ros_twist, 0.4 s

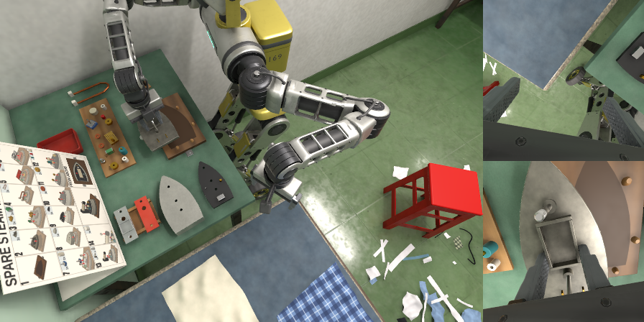R 369 100 91, -1 0 -100, -97 -26 1, 40. L 91 479 147, 0 0 -100, 57 -82 0, 110. Base. Camera 243 683 863, -13 -41 -90, -94 33 -1

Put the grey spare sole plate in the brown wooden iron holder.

right_twist: {linear: {x: 0.000, y: 0.002, z: 0.000}, angular: {x: 0.00, y: 0.00, z: 0.00}}
right_gripper: {position: 0.029}
left_twist: {linear: {x: -0.002, y: 0.001, z: 0.000}, angular: {x: 0.00, y: 0.00, z: 0.00}}
left_gripper: {position: 0.110}
cmd_vel: {linear: {x: -0.003, y: 0.000}, angular: {z: -0.095}}
